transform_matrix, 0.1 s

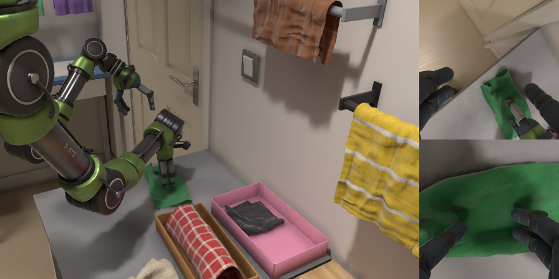R 517 171 28, 0 0 -100, -21 -98 0, 51, tips 0 -34 146, 12 33 147, -12 34 147. L 513 360 202, 31 0 -95, 71 -66 23, 80, tips 0 49 145, 12 -48 147, -12 -49 147. Base. Camera 46 -898 796, 45 76 -47, 86 -50 2
right matrix: 0.979 -0.206 -0.002 0.517 -0.206 -0.979 -0.003 0.171 -0.001 0.003 -1.000 0.028; gripper: 0.051; thumb: 0.000 -0.034 0.146; index: 0.012 0.033 0.147; middle: -0.012 0.034 0.147
left matrix: 0.631 0.711 0.310 0.513 0.748 -0.663 -0.002 0.360 0.205 0.233 -0.951 0.202; gripper: 0.080; thumb: 0.000 0.049 0.145; index: 0.012 -0.048 0.147; middle: -0.012 -0.049 0.147
base: 0.000 0.000 0.000

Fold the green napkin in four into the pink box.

right matrix: 0.979 -0.206 -0.002 0.517 -0.206 -0.979 -0.003 0.170 -0.001 0.003 -1.000 0.020; gripper: 0.050; thumb: 0.000 -0.035 0.146; index: 0.012 0.033 0.146
left middle: -0.012 -0.048 0.146
